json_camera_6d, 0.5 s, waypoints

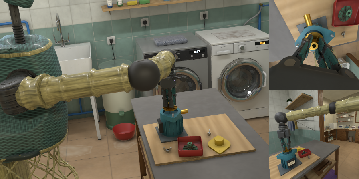R 173 65 1881, 9 93 36, -44 36 -82, 21. Camera 934, -9 -93 -36
{"arm": {"position": [0.173, 0.065, 1.881], "rotation": [0.894, 0.082, -0.441, -0.439, 0.364, -0.822], "gripper": 0.021}}

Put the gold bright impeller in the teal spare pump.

{"arm": {"position": [0.175, 0.078, 1.886], "rotation": [0.894, 0.080, -0.441, -0.438, 0.366, -0.821], "gripper": 0.000}}
